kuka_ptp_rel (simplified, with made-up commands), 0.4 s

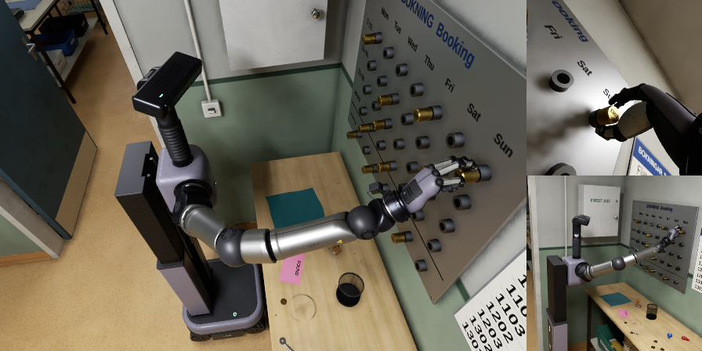R joints 137 53 54 56 -78 19 9, 660 -402 1520, 100 0 0, 0 0 100, 41, tips 13 12 104, 19 66 106, 5 66 105, -8 34 56. Torso joints 832. Base. Camera 279 -757 1994, 2 66 -75, 99 -12 -7

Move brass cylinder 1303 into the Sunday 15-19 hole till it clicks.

PTP_REL {A1 -0.15, A2 -0.23, A3 -0.07, A4 -0.25, A5 -0.01, A6 0.09, A7 0.17}
GRIP(36.4)
SET_thumb({thumb_x 0.0, thumb_y 7.1, thumb_z 0.3})
SET_index({index_x -1.0, index_y -5.5, index_z 0.0})
SET_middle({middle_x -0.2, middle_y -5.6, middle_z 0.4})
